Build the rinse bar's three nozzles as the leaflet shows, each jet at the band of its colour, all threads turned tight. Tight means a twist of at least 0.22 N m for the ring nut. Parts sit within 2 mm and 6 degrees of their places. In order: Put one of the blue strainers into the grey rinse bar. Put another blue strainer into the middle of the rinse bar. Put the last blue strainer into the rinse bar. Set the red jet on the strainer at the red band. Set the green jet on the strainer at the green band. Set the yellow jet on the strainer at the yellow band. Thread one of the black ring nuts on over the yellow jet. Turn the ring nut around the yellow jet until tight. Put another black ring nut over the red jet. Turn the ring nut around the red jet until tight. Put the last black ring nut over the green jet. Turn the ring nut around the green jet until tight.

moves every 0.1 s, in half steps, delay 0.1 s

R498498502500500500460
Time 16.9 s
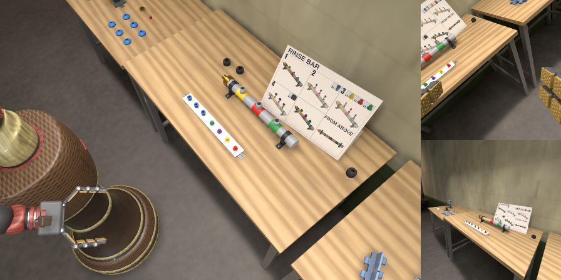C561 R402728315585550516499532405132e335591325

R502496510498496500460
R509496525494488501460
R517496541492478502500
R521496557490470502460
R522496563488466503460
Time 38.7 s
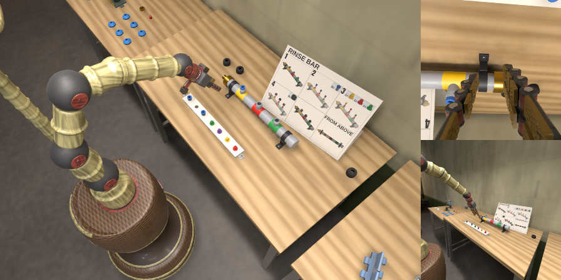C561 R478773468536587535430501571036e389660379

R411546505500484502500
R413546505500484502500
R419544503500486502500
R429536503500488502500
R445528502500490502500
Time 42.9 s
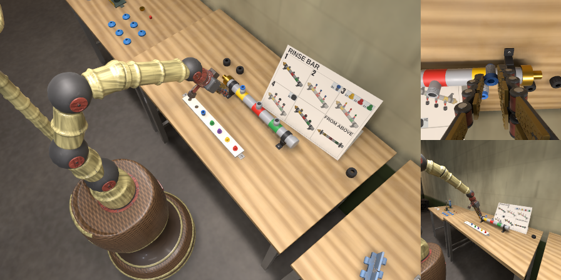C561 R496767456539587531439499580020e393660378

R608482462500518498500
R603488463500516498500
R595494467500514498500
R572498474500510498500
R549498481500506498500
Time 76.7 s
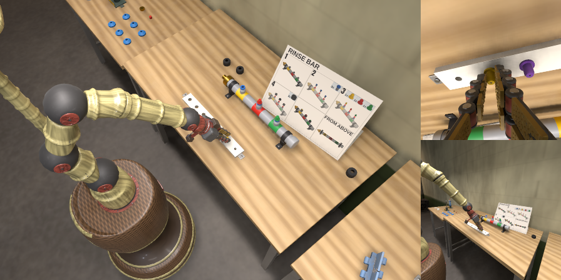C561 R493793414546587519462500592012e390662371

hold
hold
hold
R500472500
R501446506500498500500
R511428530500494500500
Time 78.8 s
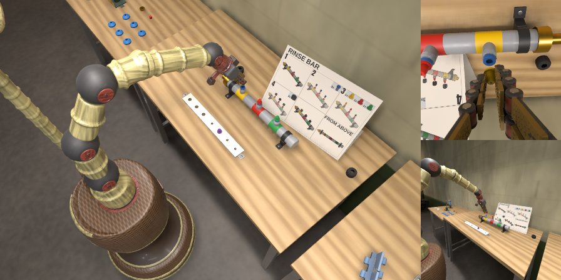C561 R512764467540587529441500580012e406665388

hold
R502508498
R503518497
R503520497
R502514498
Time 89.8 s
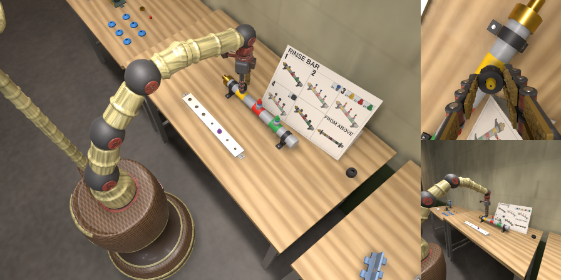C561 R515773468500600500548500588036e432681407

R497500497500608500500
R497500497500608500500
R498500498500610500500
R498500498500610500500
R498500498500608500500
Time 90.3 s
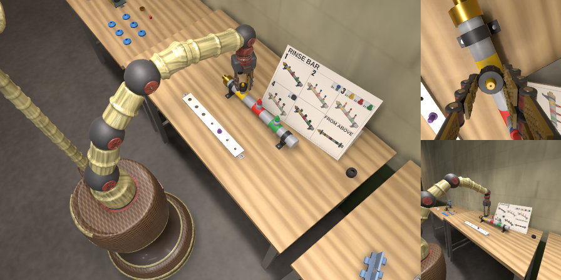C561 R514774468500600500600500507036e432681407

R498500498500608500500
R498500498500602500514
R498500498500566500500
hold
R500498498500504500500
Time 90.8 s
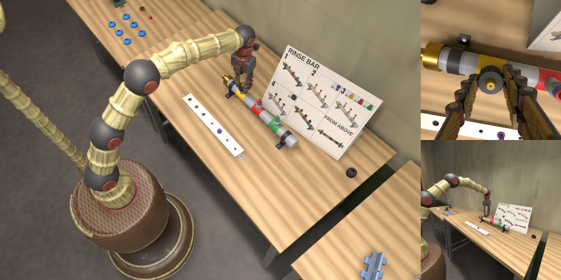C561 R514774468500600500577500436036e431681407

hold
hold
hold
hold
R499498496500492500500
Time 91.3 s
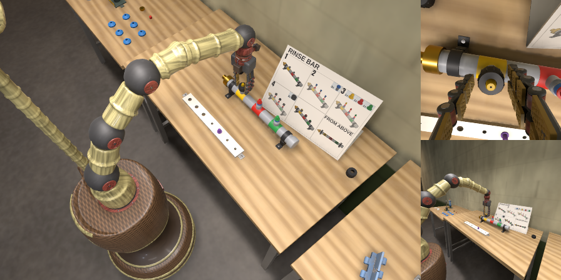C561 R514774468500600500575500434050e431681407

R500498498500454500500
R500496498500412500500
R500496498500390500500
R499496496500386500500
R499496496500386500500
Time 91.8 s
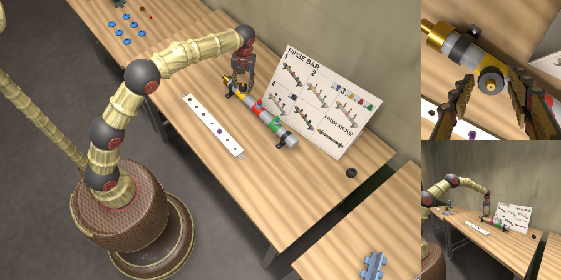C561 R514774468500600500600500492050e431681407

R500496498500386500500
R500496498500386500500
R500496498500386500500
R499496496500386500500
R499498496500386500500
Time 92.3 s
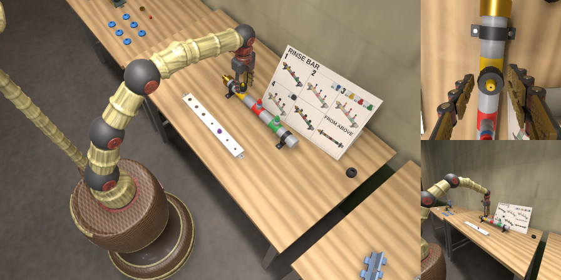C561 R514774468500600500557500582050e431681407

R499498496500386500500
R500496498500386502500
R500496498500386502500
R500496498500386500500
R499496496500386500500
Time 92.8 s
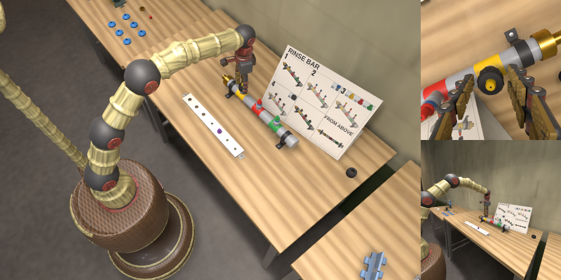C561 R514774468500600500467500594050e431681407

R499496496500386500500
R500498498500386500500
R500498498500386500500
R500496498500386500500
R499496496502386500500
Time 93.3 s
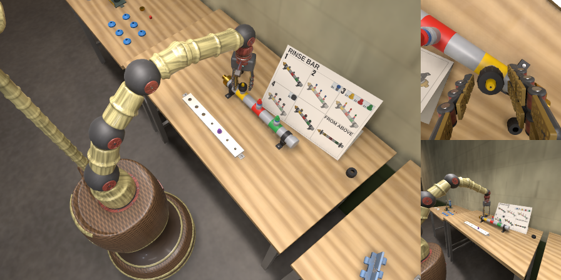C561 R514774468500600499400500508050e431681407

R499496496502386500500
R499496496500386500500
R500496498500386500500
R498496498500394500500
R499496496500432500500
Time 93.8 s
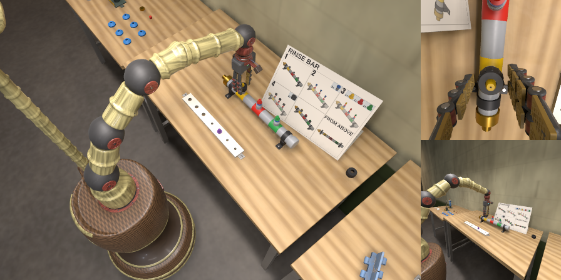C561 R514774468500600500442500418050e431681407

R499496496500474500500
hold
hold
R500498498500500500475
hold
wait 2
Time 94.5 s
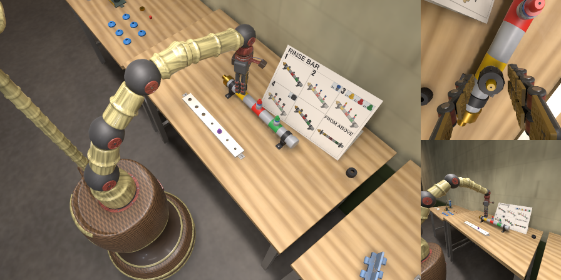C561 R515774468500600500460499408050e432682407

hold
hold
hold
hold
hold
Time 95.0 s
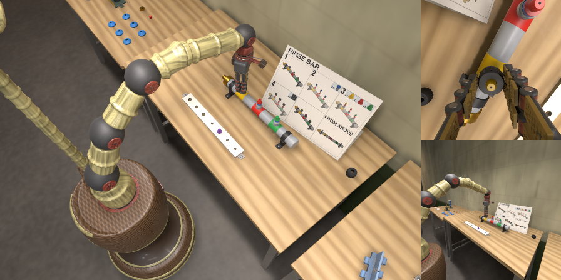C561 R515774468500600500460499408037e432682407

hold
R497496497502508500500
R497496497502548500500
R497496497500588500500
R497496497500610500500
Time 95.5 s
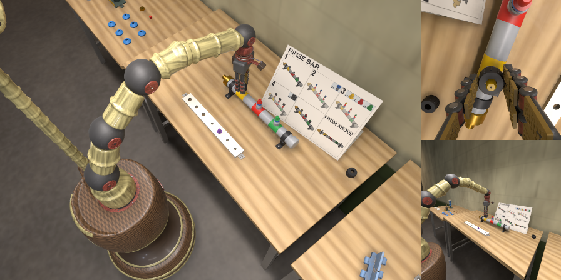C561 R515774468500600500441500419036e431681407

R497496497500614500500
R497496497500616500500
R497496497500616500500
R497496497500616500500
R498496498500616500500
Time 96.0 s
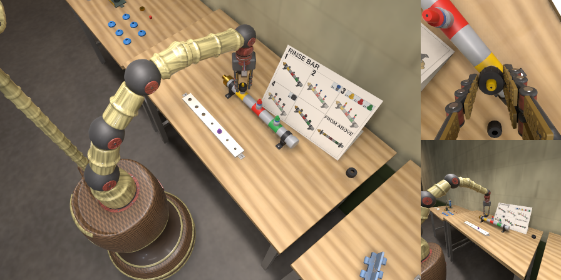C561 R515774468500600500402500520036e431681407

R498496498500616500500
R498496498500614500500
R498496498500614500500
R498496498500616500500
R498496498500616500500
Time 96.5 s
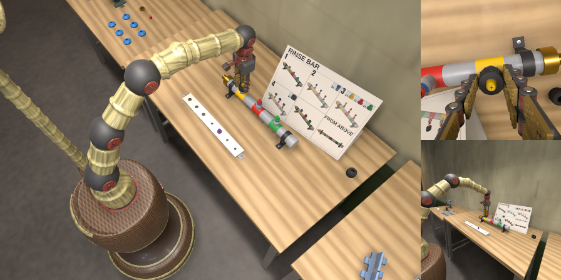C561 R514774468500600500459500591036e431681407

R500496498500614500500
R500496498500614500500
R500496498500614500500
R500496498500614500500
R500496498500614500500
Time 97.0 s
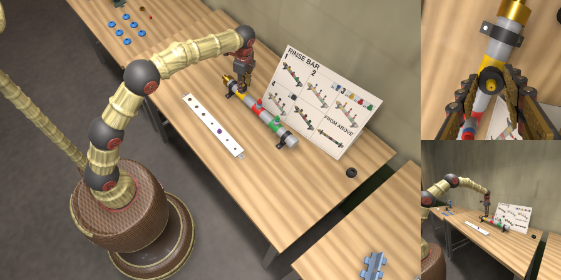C561 R514774468500600500558500581036e431681407

R500496498500614500500
R500496498500614500500
R500496498500614500500
R500496498500614500500
R500496498500616500500
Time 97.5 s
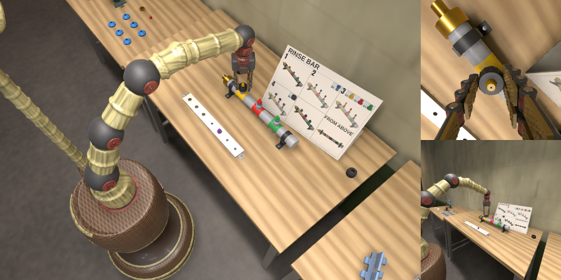C561 R514774468500600500598499480036e431681407

R500496498500608500514
R499496496500568500500
hold
R499496496500504500500
hold
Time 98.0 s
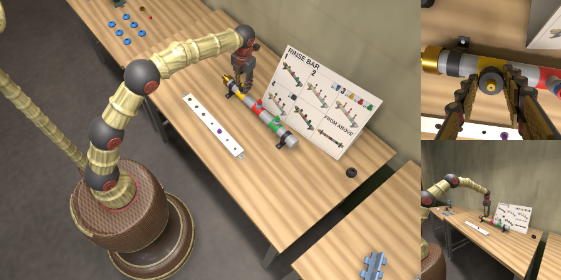C561 R514774468500600499575499434042e431681407

hold
R500496498500492502500
R500496498500454502500
R500498498502412500500
R499498496502390500500
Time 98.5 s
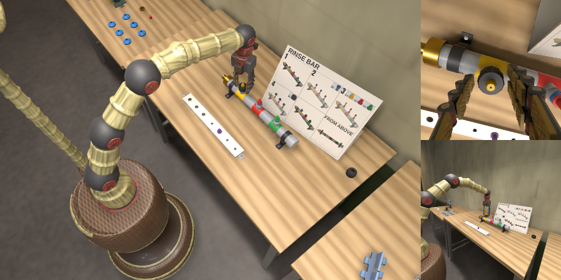C561 R515774468500600500588500453050e432682407

R499496496500386500500
R499496496500386500500
R500498498500386500500
R499496496500386500500
R499496496500386500500
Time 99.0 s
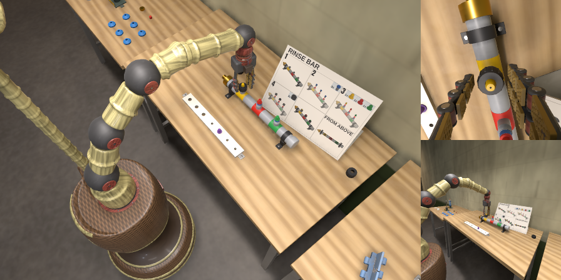C561 R514774468500600500585500552050e431682407

R497496497500386500500
R500496498500386500500
R500496498500386500500
R500498498500386500500
R499498496500386500500
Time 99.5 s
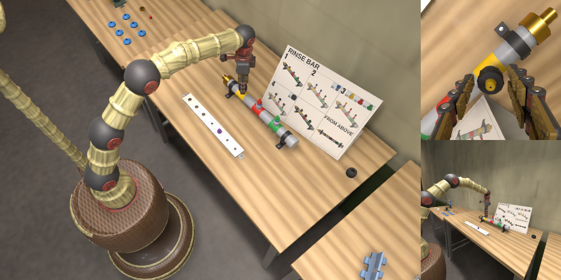C561 R514774468500600500487500599050e431681407

R499496496500386500500
R499496496500386500500
R500496498500386500500
R500496498500386500500
R500496498500386500500
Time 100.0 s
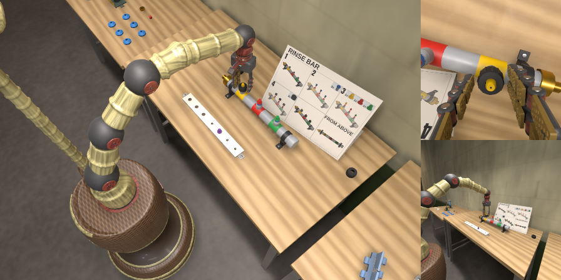C561 R514774468500600500408500539050e431681407

R499498496500386500500
R499498496500386500500
R499496496500386500500
R500496498500386500500
R500496498500386500500
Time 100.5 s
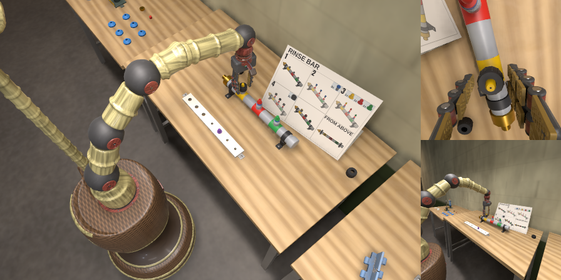C561 R514774468500600500414500448050e431682407

R500496498500392500500
R500496498500432500500
R497496497502474500500
hold
R499496496
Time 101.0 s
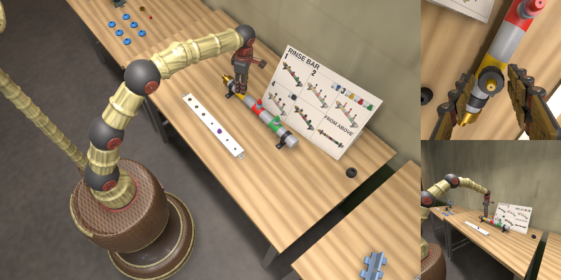C561 R514774468500600500461500408050e431681407

R500498498500502500475
hold
hold
R499496496500500500500
hold
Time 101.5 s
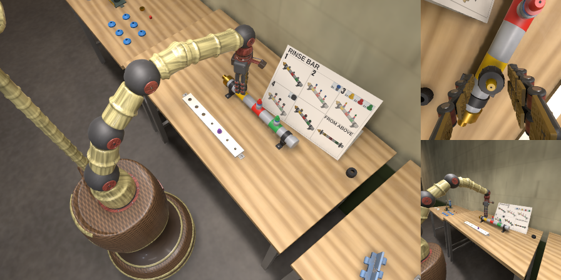C561 R514774468500600500460500408049e431681407

hold
hold
hold
hold
hold
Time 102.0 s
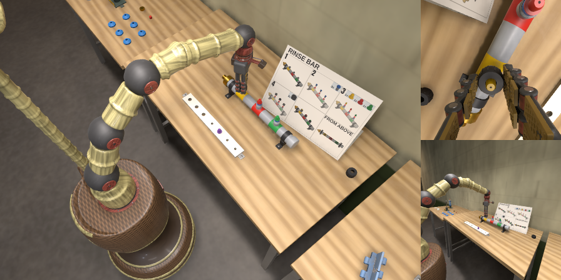C561 R514774468500600500460500408036e431681407

R499496496500508500500
R499496496500546500500
R499496496500588500500
R499496496500610500500
R499496496500614500500
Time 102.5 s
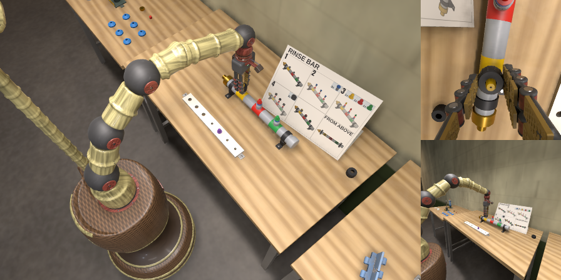C561 R514774468500600500419500441036e431681407

R499496496500614500500
R499496496500614500500
R499496496500614500500
R499496496500614500500
R499496496500614500500
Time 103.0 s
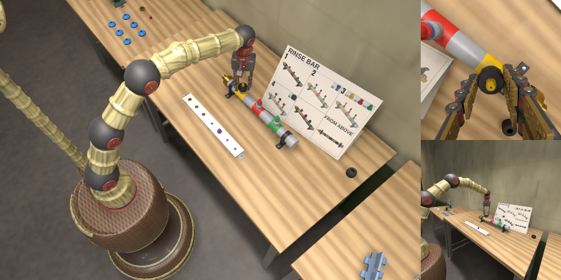C561 R514774468500600500405500531036e431681407

R499496496500614500500
R497496497500614500500
R497496497500614500500
R497496497500614500500
R497496497500616500500
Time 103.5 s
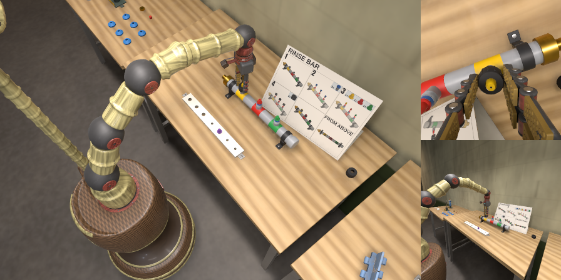C561 R515774468500600500489500599036e431682407

R497496497500616500500
R497496497500614500500
R497496497500614500500
R497496497500614500500
R498496498500614500500
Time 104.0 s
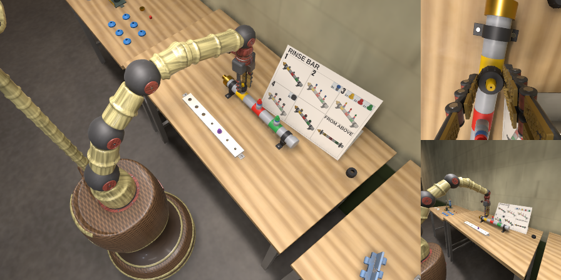C561 R514774468500600500581500559036e431681407

R498496498500614500500
R500496498500614500500
R500496498500614500500
R500496498500614500500
R500496498500608500514
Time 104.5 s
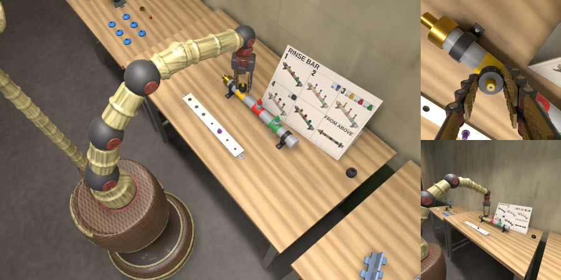C561 R514774468500600500592500460036e431682407

R500496498500568500500
R500496498500526500500
hold
hold
hold
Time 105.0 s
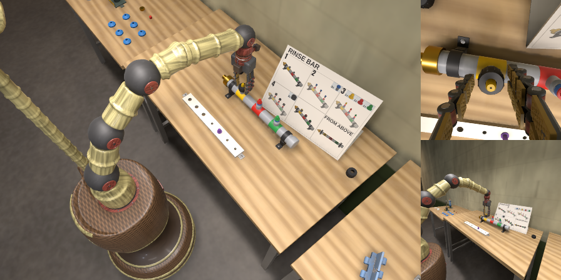C561 R514774468500600500575500434050e431682407

R499496496500492500500
R499496496500456500500
R499496496500418500500
R499496496500398500500
R500498498500394500500
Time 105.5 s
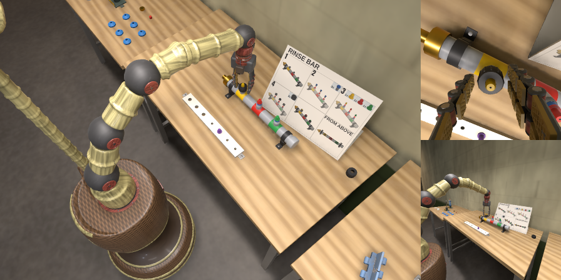C561 R514774468500600500598500478050e431682407

R500498498500394500500
R500498498500394500500
R497496497500394500500
R497496497500394502500
R499496496500394502500
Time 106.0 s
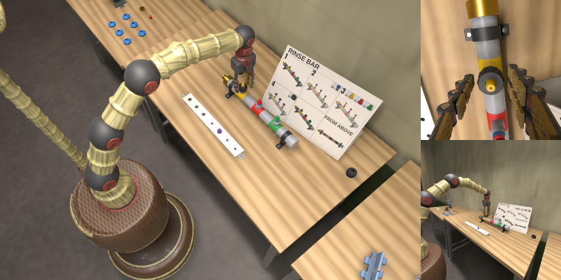C561 R514774468500600500579500561050e431682407

R501498496500394500500
R500496498502394500500
R498496498500394500500
R499496496500394500500
R499498496500394500500
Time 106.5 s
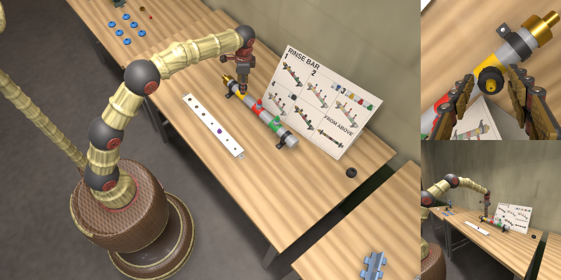C561 R514774468500600500484500599050e431682407

R499496496500396500500
R500496498500394500500
R500496498500394500500
R500498498500394500500
R499496496500394500500
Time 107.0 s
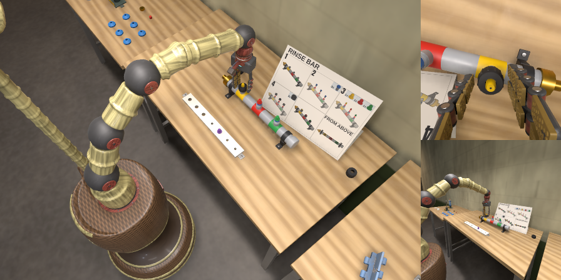C561 R514774468500600500414500552050e431682407

R499496496500394500500
R500496498500394500500
R500498498500394500500
R500498498502394500500
R499496496502402500500
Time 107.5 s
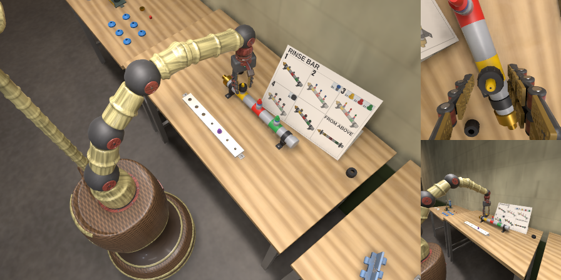C561 R514774468500600500409500458050e431682407

R499494496500438500500
R499496496500476500500
hold
hold
R500496498500502500475
hold
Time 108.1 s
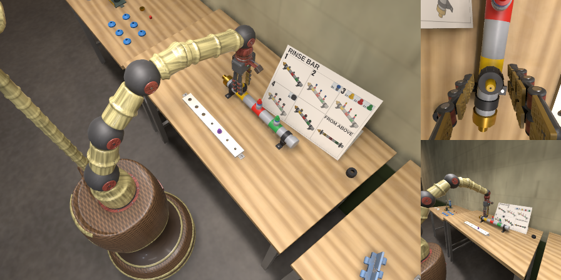C561 R514774468500600500431500428050e431682407

hold
hold
hold
hold
hold
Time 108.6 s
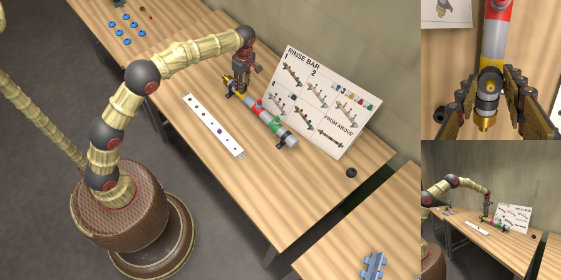C561 R514774468500600500430500428037e431682407

hold
hold
hold
R499496496500506500500
R499496496500544500500
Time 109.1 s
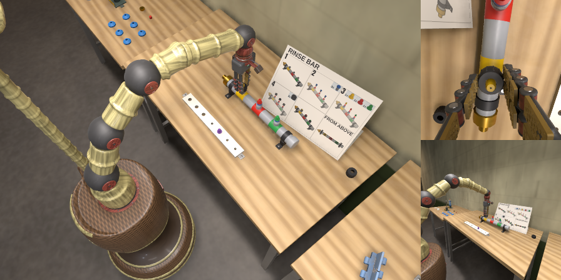C561 R514774468500600500429500429036e431682407

R499496496500586500500
R499498496500606500500
R499498496500608500500
R499496496500610500500
R499496496500610500500
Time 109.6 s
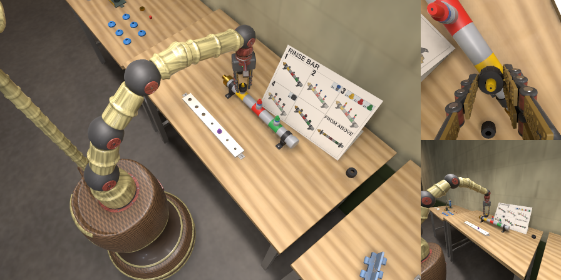C561 R514774468500600500400500501036e431682407

R499496496500610500500
R499496496500610500500
R499496496500610500500
R499496496500610500500
R499496496500610500500
